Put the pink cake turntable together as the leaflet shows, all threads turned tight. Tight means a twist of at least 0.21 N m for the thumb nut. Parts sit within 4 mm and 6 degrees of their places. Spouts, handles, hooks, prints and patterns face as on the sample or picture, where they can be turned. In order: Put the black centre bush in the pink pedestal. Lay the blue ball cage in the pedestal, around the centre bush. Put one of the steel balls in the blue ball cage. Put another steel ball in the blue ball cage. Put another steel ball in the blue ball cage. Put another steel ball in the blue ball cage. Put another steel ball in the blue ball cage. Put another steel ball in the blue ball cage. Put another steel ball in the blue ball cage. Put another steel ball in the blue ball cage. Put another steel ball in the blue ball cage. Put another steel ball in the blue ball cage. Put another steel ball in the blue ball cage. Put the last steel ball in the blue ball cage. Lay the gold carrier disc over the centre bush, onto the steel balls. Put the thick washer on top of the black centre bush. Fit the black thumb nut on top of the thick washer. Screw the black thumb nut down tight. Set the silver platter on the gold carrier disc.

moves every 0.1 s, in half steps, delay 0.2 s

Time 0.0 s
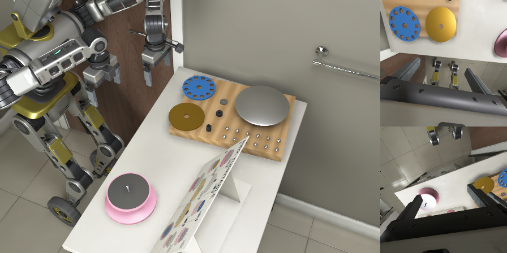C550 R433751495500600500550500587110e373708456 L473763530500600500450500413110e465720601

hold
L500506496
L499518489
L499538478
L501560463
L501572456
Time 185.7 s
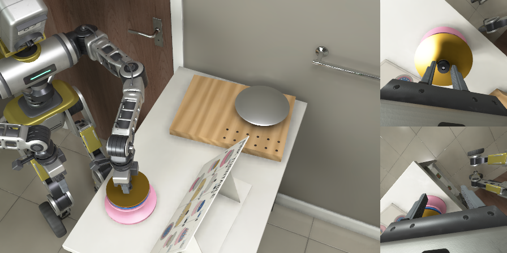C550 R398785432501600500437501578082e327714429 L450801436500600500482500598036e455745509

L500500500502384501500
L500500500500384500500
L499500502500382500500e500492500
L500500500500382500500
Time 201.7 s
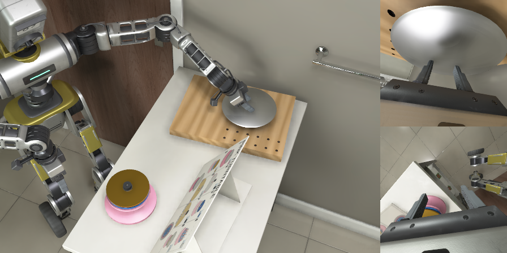C550 R397786432501600500437501578082e327715429 L561808534563578509485500599050e479751580

L447530497
L441530494
L439530494
L439530494
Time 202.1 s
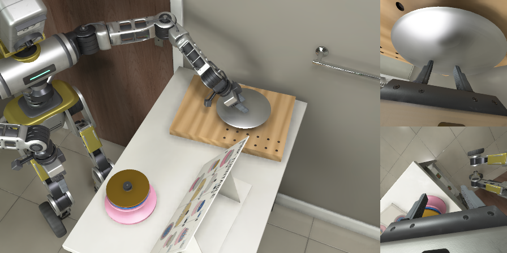C550 R397786432501600500437501578082e327715429 L554808533563578509485500599050e478750584

L439530494
L439530494
L439530494
L437530496
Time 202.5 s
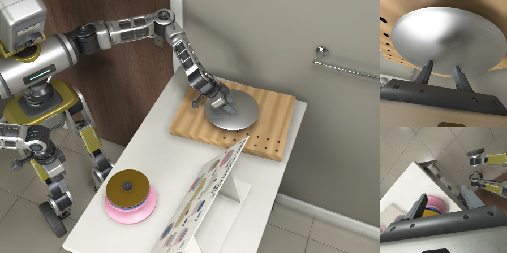C550 R397785432501600500437501578082e327715430 L541808531563577509485500599050e477751590

L437530496
L439530494
L439530494
L439530494
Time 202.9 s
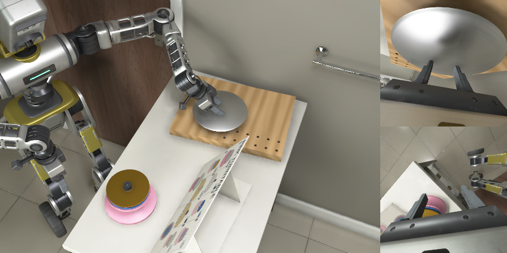C550 R398785432501600500437501578082e327715430 L531808529563577509485500599050e476751591

L440530496
L450530496
L463530500
L477530502
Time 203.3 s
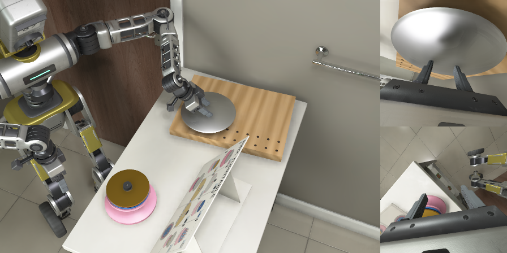C550 R398785432501600500437501578082e327715430 L519808527563577509485500599050e476751592

hold
hold
L490520502
L490510502
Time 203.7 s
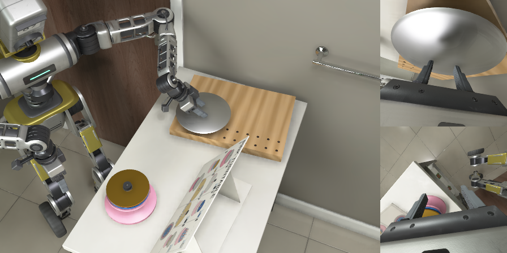C550 R398785432501600500437501578082e327715430 L516808527563577509485500599050e476751592

L493500502
L494490500
L490484484499500504500
L483482464498500509500e509484468
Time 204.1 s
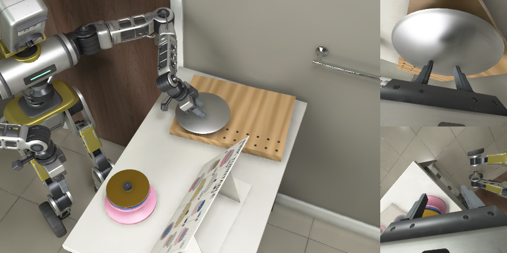C550 R398786432501600500437501578082e327715430 L514808527560579509485500599050e475751592

L471478435498500514500
L461472413497500519500
L455470402496500526500
L452468403495500533500
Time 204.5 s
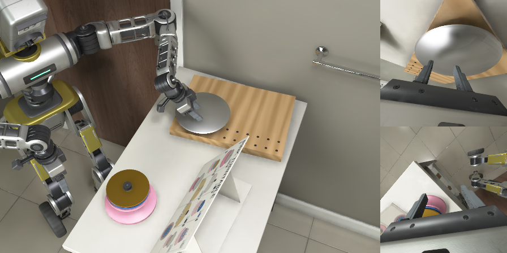C550 R398785432501600500437501578082e327714429 L510803516554584508485500599050e478748586

L451470401494500537500
L451470401494500540500e500482415
L451468401493500539500e494482413
L451466401494500534500e488486407
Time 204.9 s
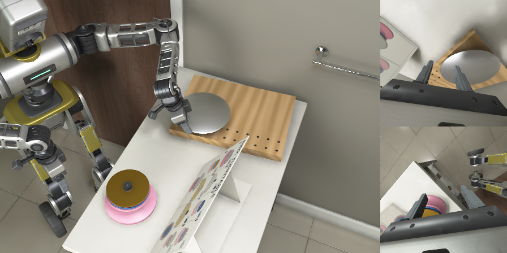C550 R398785432501600500437501578082e327714429 L499796495531595505485500599050e481745567

L451466404495500530500e481488409
L455470408496500523500
L468476427497500513500
L480484453498500509500
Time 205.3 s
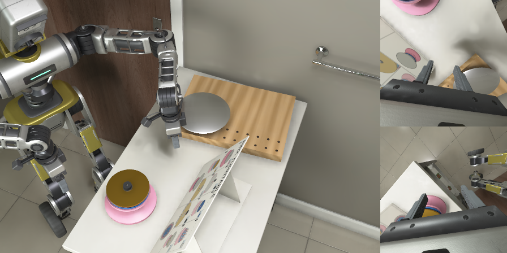C550 R398786432501600500437501578082e327715430 L487788471504600501485500599050e476741541

L490492478
hold
hold
hold
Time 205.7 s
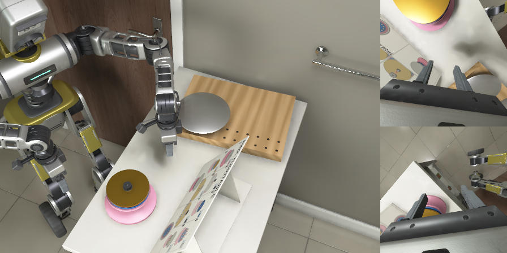C550 R398785432501600500437501578082e327715430 L484785464500600500485500599050e474740535

hold
B501500501
B510500504
B525500510
B538501515
B544501517
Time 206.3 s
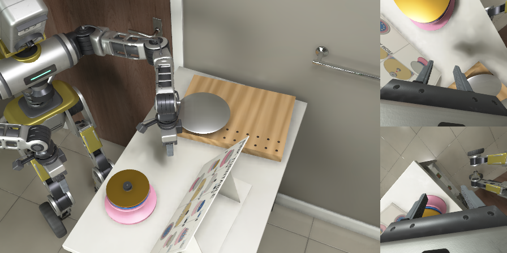C550 R400785430501600499436501577082e331715425 L486785464500600500484500599050e477740533

B540500516
B527500511
B511500506
B500500509
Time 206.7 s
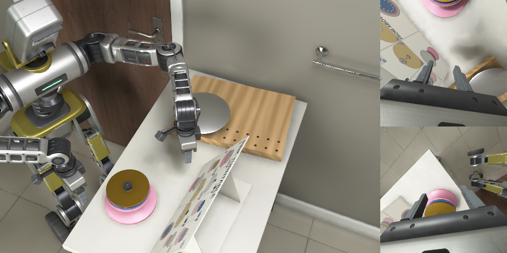C550 R418786418501600500433501574082e348715412 L502786456500600500479500598050e488740526

B497500521
R501500501 L501500501 B499500536
L504502502 B500500549
B500500559
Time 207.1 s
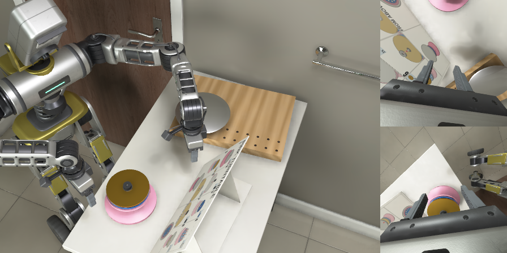C550 R421785420501600500430501572082e351715411 L504785460500600500476500597050e488740530

L500500503 B500500566
R501500502 B501500570
B501500572
L500500500 B500500570
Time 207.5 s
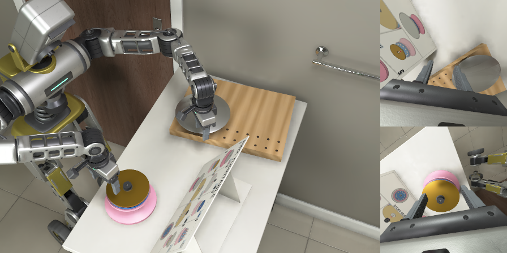C550 R439786431501600500419501558082e371715410 L513785485500600500460500591050e485741550

B500500565
B500500557
B500500547
R499500498 B500500534
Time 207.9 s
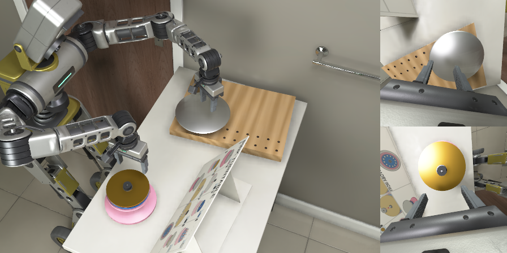C550 R457786448501600500408501540082e395715413 L518785516500600500441500581050e477741574

L499500498 B500500520
hold
R499500496 L501500496
hold
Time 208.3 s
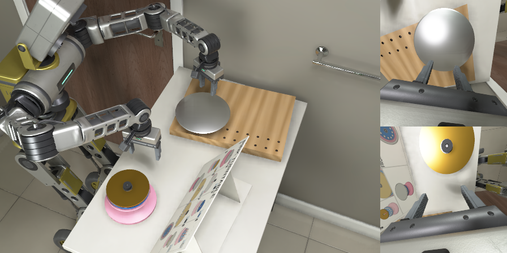C550 R465786458501600500404501529082e407715416 L518785533500600500432500574050e470741586

hold
hold
R512506515502502499497 L505510511496496501530
R525516533505504497500 L513524524493490504500
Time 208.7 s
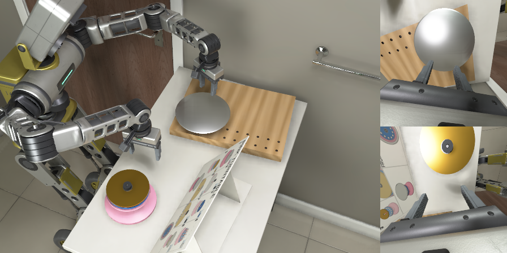C550 R465786457501600500404501529082e407715416 L518785532500600500432500574050e470741585

R544526556511506495500 L524546543488480509500
R560534575516508491500 L530560558483472513500
R569538585522510490500 L534566565479470516500
R569538587527514486500 L534564563481472515500
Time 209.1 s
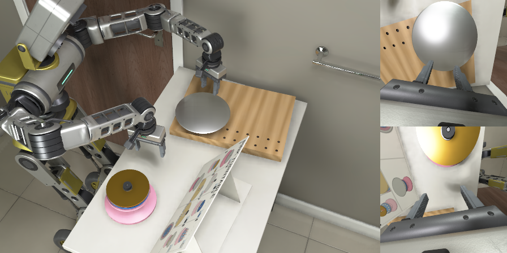C550 R470789464503600505405502532079e412717419 L521791537497600495427501568055e470744589

R569538587531516485500 L525548547487478512500
R569536587532514487500 L514530529493486506500
R569536585526512489500 L508514514
R566534582521510492500
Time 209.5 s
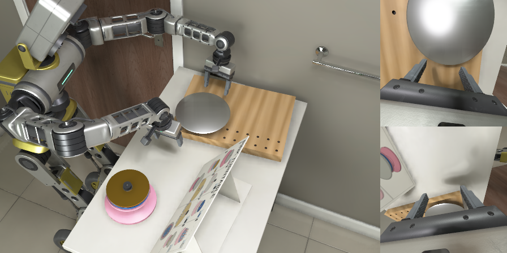C550 R487798485514596525410502543079e426728429 L528805551488597479414500550080e469753593

R550526563515506494500 L500500500500500500500
R534518541509504495500
R517508518
hold
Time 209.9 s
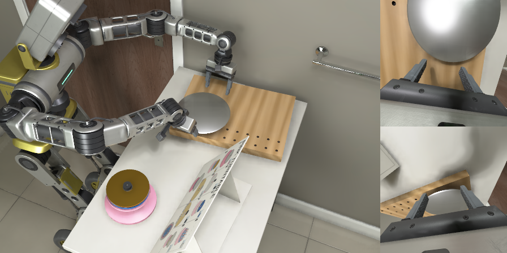C550 R498804500520591537412500548079e432736437 L529806552488597478413500549080e469753593

hold
hold
hold
hold
R500508500 L498508501
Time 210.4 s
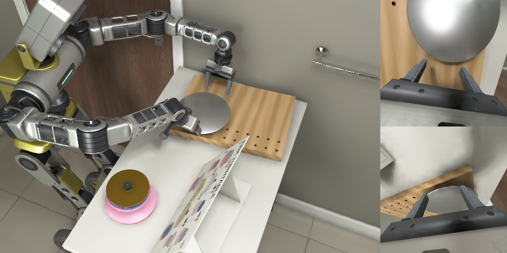C550 R501806502522590538413500549079e433737439 L529806552488597479413500549080e469753593

R498516501 L498516501
R496528501 L498526501
R496534501 L498532499
R498532501 L498530499
R502524501 L497522497
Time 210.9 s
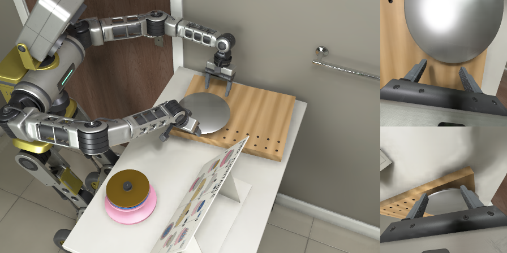C550 R500810502522590538413500549079e434740439 L528810552488597479413500549080e469756594

R504514507 L496514493
R505506511 L493506489e501496502
R507502511 L493502489
R506500509 L495498491
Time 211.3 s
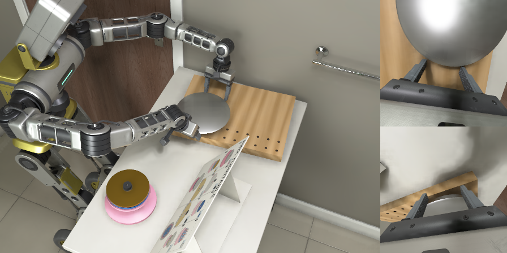C550 R500814503522590538413500549079e435742440 L528814551488597479413500549080e469758594

R504500507 L495500491
R504498507
L496500493
hold
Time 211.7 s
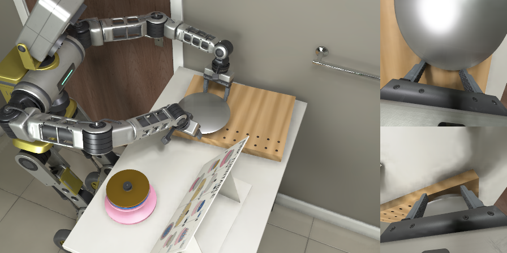C550 R501815505521590538413500549079e435743442 L527814550489597479412500548080e469757594

hold
R503490505 L495492491
R501482502 L493484489
R494468491 L486472477
R484462477 L476466465
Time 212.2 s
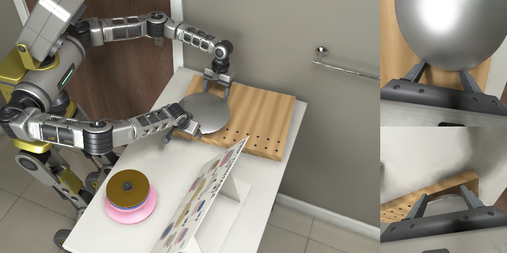C550 R501814505521590537413500548079e435742442 L527814550489597479412500548080e469757594

R474466464 L466466449
R467472453 L459472439
R463474448 L456476435
R463476446 L453478434e502488493
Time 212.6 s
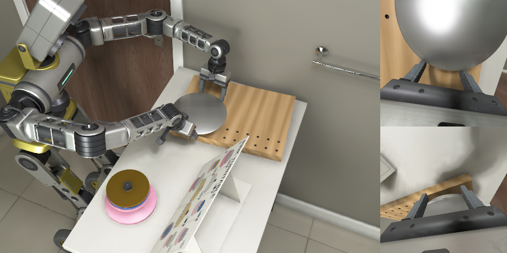C550 R495808496521590537413500549079e430736432 L521808541489597479412500548080e469754595

R463478446 L453480434e507486486
R463478446 L453480434
R461480446 L453480434
R463478446 L455478433
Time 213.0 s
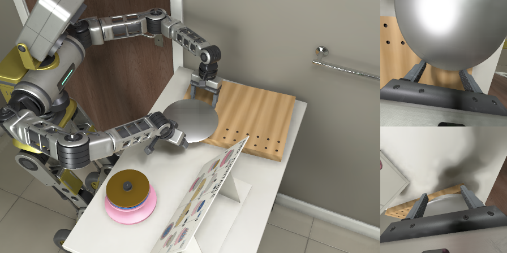C550 R487805485521590537412501548079e423733423 L513805530489597480412500548080e469752594

R461478446 L455478433
R461478446e445488457 L453478434
R461480446e443490459 L453478434
R463478446 L453478434
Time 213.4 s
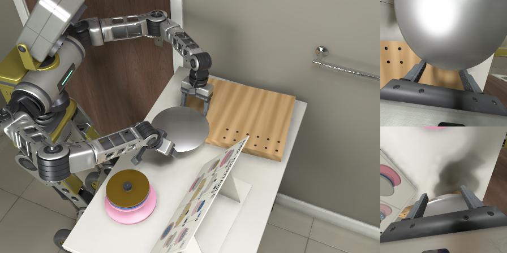C550 R478801472521590537413500549079e412731412 L504801517489597480412500548080e470751589

R463478446 L453480434
R461480446 L453480434
R461480446 L453478434e505484455
R461478446 L453478434e503484456
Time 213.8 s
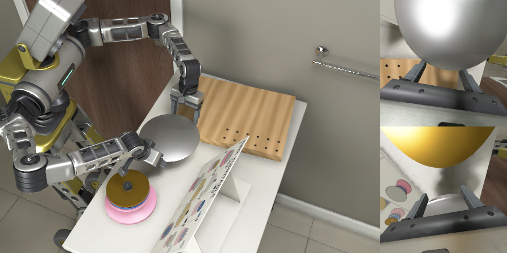C550 R470798459521590537413500548079e400730403 L495797504489597480412500548080e472750582

R461478446 L453478434e500486454
R461480446 L454480436
R461480446 L454478436
R463478446e440510485 L454476436
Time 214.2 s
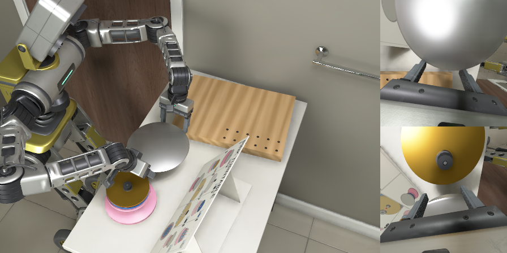C550 R460794447521590537413500549079e386732397 L486794492489597480412500548080e472747573

R461480446e443512488 L453480434
R461482446 L453480434
R461484446 L453482434
R460484444 L453482434
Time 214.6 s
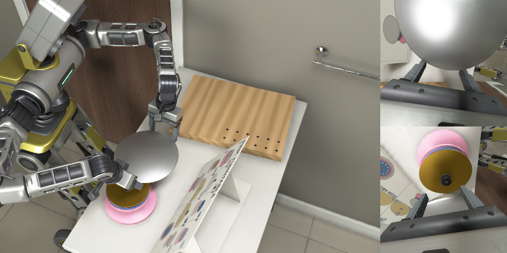C550 R452791434521590537413500549079e372736393 L477790479489597480412500548080e471744562

R460490444 L451488434
R463498446 L454496438
R470510456 L461510446
R477520469 L468520459
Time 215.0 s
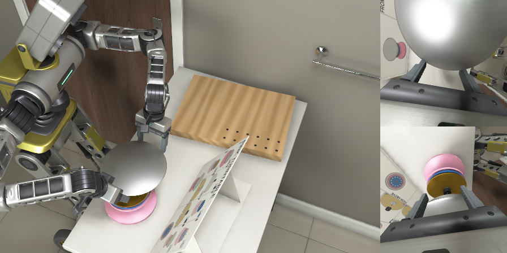C550 R442789421521590538413500549079e360742392 L468788466489597480412500548080e468743550

R488520485 L481520474e492508479
R497514497 L488514487e497502495
R501506504 L492506494
hold
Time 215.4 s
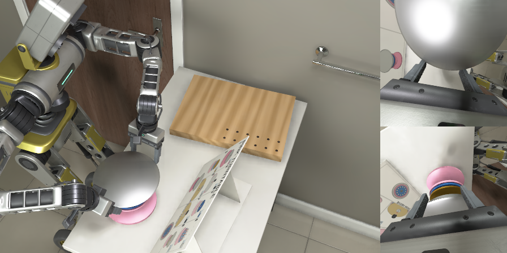C550 R438793414521590538413500549079e354747393 L463793459489597480412500548080e466745543

hold
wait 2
R503508505 L495506495
R502518506 L493518496
R502524506 L493524496
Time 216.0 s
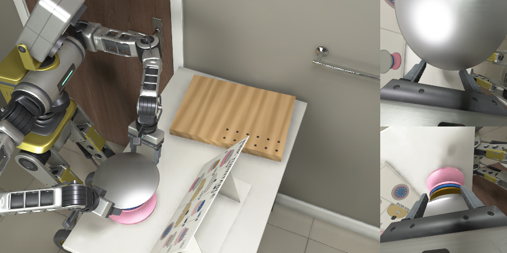C550 R438794414521590537413500549079e354747393 L463794459489597480412500548080e466745543

R502524506 L493524496
R503520505 L495520495
R503512505 L495512495
R503504505 L495504495
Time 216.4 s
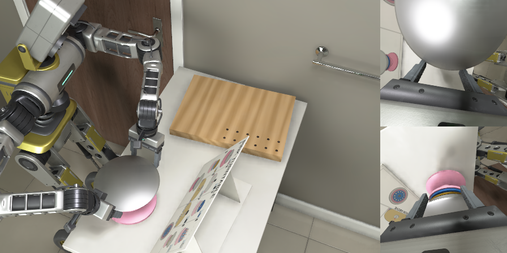C550 R438800414521590537413500549079e354748393 L463800459489597480412500548080e466748543

hold
hold
R500498500 L496498499
R499498496 L499498502
